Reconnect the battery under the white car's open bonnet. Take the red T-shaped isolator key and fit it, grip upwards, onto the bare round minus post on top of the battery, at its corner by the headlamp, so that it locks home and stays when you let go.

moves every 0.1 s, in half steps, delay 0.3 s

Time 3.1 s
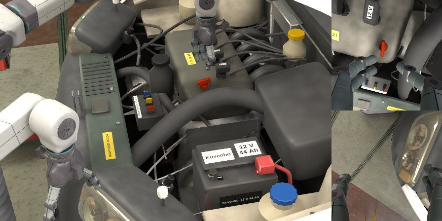C538 R437735463500600500557500582126t500425646i512574647m488574647e358689408 L521751629498600505539505408034t500526646i512475646m488475646e428679635

L493548507500502498500
L492538503
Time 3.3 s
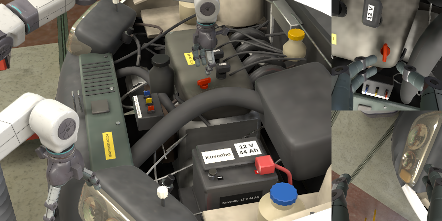C538 R437735463500600500557500582126t500425646i512574647m488574647e358689408 L521758631498600505539505408034t500526646i512475646m488475646e429680634

L492528501
L494518501
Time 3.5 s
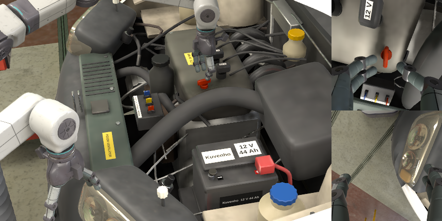C538 R437735463500600500557500582126t500425646i512574647m488574647e358689408 L521764632498600505538505408034t500526646i512475646m488475646e430682633

L494508501
L494502501
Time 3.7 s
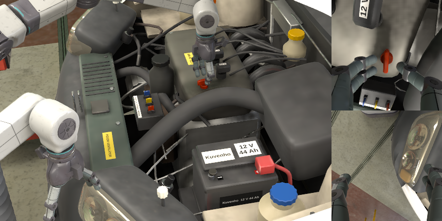C538 R437735463500600500557500582126t500425646i512574647m488574647e358689408 L521769632498600505538505408034t500526646i512475646m488475646e430683633

hold
hold
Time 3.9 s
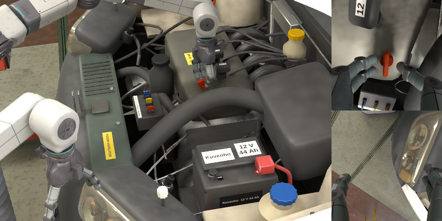C538 R437735463500600500557500582126t500425646i512574647m488574647e358689408 L521771632498600505538505408034t500526646i512475646m488475646e431683632

hold
hold
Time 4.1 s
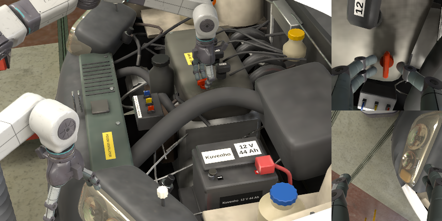C538 R437735463500600500557500582126t500425646i512574647m488574647e358689408 L521772632498600505538505408034t500526646i512475646m488475646e431683632

L494496499t500497500i500502500m500502500
L494500499t500495500i500504500m500504500
Lt500495500
L494498501t500495500i500504500m500504500
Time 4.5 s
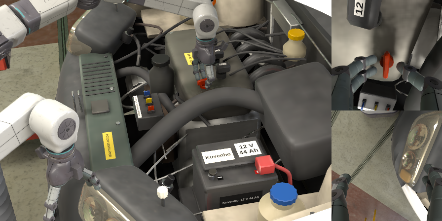C538 R437735463500600500557500582126t500425646i512574647m488574647e358689408 L521772632498600505538505408034t500526646i512475646m488475646e431683632

Lt500495500i500504500m500504500
L494494499t500495500i500504500m500504500
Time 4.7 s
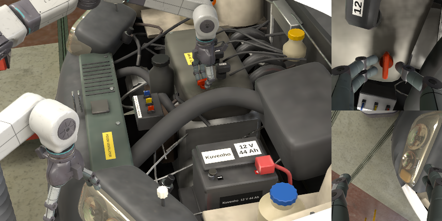C538 R437735463500600500557500582126t500425646i512574647m488574647e358689408 L521772632498600505538505408028t500523646i512477646m488477646e431683632

Lt500495500i500504500m500504500
Lt500495500i500504500m500504500
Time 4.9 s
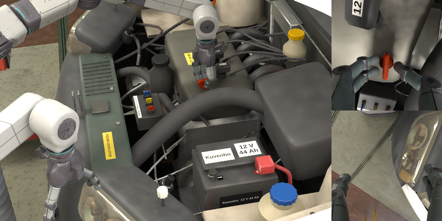C538 R437735463500600500557500582126t500425646i512574647m488574647e358689408 L521773633498600505538505408024t500520646i512479646m488479646e431683632

Lt500495500i500504500m500504500
L494492501t500495500i500504500m500504500
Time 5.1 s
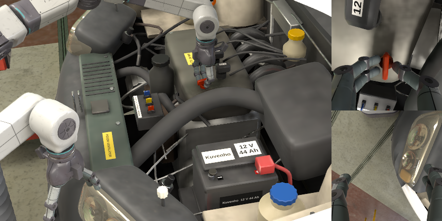C538 R437735463500600500557500582126t500425646i512574647m488574647e358689408 L521772632498600505538505408017t500516646i512482646m488482646e431683632

L494480499t500500499i500499500m500504500
L494464499t500489495i500508497m500507497
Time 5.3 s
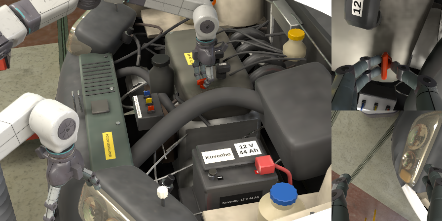C538 R437735463500600500557500582126t500425646i512574647m488574647e358689408 L521772632498600505538505408014t500514646i512483646m488484646e431683632

L495440495t500479489i500516493m500516493
L494420489t500481491i500515494m500514494
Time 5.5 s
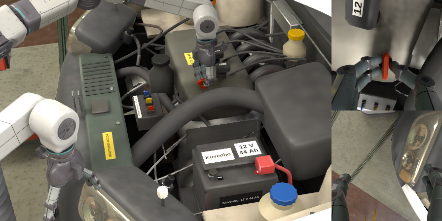C538 R437735463500600500557500582126t500425646i512574647m488574647e358689408 L521772632498600505538505408009t500512646i512485647m488486646e431683632

L494408473t500480490i500516494m500515494
L493410456t500479489i500517493m500516493
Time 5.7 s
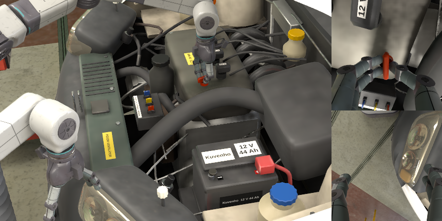C538 R437735463500600500557500582126t500425646i512574647m488574647e358689408 L521766632498600504538505408008t500511645i512485646m488486646e430682633

L493422438e508468487
L494436420e513464478
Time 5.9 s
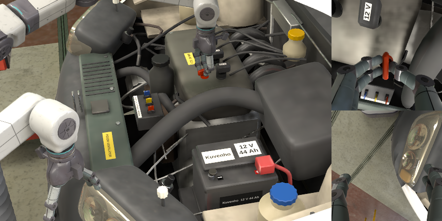C538 R437735463500600500557500582126t500425646i512574647m488574647e358689408 L521759630499600504538505408008t500511645i512485646m488486646e429681634

L494456406e522462468
L493472402e525462462
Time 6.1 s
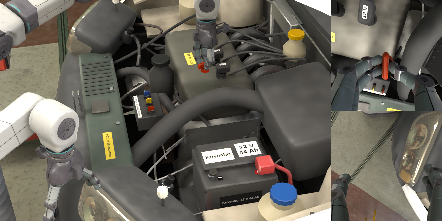C538 R437735463500600500557500582126t500425646i512574647m488574647e358689408 L521749625499600505538505408008t500510645i512485646m488486647e428678634

L495484400e528468457
L497492397500500500500e531472451
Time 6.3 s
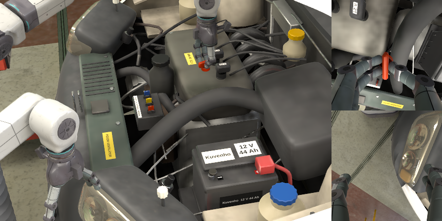C538 R437735463500600500557500582126t500425646i512574647m488574647e358689408 L521743612498600505538505408008t500510645i512485646m488486647e430673631

L496502395
L497506397t500478488i500519492m500518492
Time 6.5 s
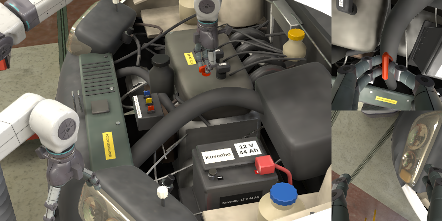C538 R437735463500600500557500582126t500425646i512574647m488574647e358689408 L521741604498600505538505408008t500510645i512485646m488486647e431671629

L497512397t500479489i500517493m500517493
L497516401t500477487i500520491m500519491
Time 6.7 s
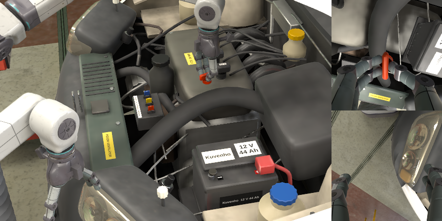C538 R437735463500600500557500582126t500425646i512574647m488574647e358689408 L521742590498600506538506408008t500510645i512485646m488486647e435666622

L496520408t500479489i500517493m500517493
L498520419t500478488i500519492m500518492
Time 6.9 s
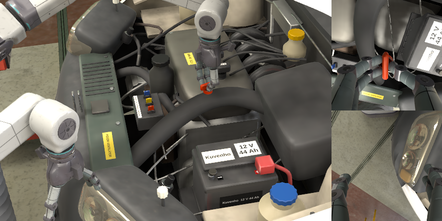C538 R437735463500600500557500582126t500425646i512574647m488574647e358689408 L521743582498600506538506408007t500510645i512485646m488486647e437665619

L496518434
L496516446t500479489i500518493m500517493
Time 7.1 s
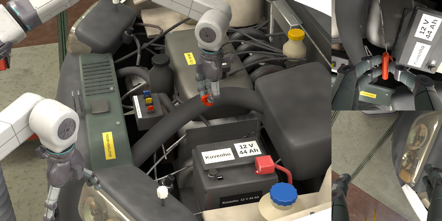C538 R437735463500600500557500582126t500425646i512574647m488574647e358689408 L521746570498600506538506408007t500510645i512485646m488486647e440663613

L497510464
L499506480
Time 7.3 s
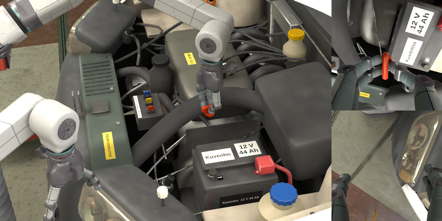C538 R437735463500600500557500582126t500425646i512574647m488574647e358689408 L521749560498600506538506408007t500510645i512485647m488486647e444663604

L497500490
hold
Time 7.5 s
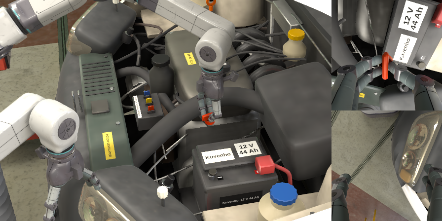C538 R437735463500600500557500582126t500425646i512574647m488574647e358689408 L521751557498600505538506408007t500510645i512485647m488486647e445663602

hold
hold
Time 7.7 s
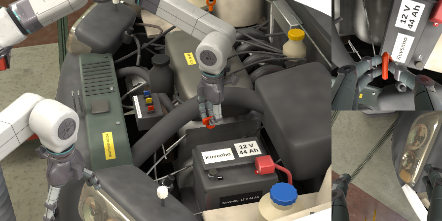C538 R437735463500600500557500582126t500425646i512574647m488574647e358689408 L521752555498600505538506408007t500510645i512485647m488486647e446663601

L498496500
hold
